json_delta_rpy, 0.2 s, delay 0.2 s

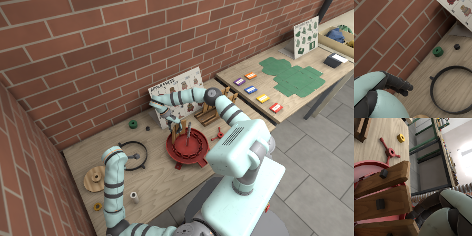R 496 -168 183, -18 26 -95, -83 -56 0, 23, tips 12 21 104, 18 57 105, 3 56 105. L 528 168 270, -3 -4 -100, -94 34 1, 81, tips 13 10 103, 18 -89 104, 3 -90 105. Base. Camera 63 346 1092, 41 -50 -76, -75 -66 3

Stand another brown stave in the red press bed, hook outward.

{"right": {"position": {"x": 0.1, "y": 0.1, "z": 3.3}, "grip": 0.31}}
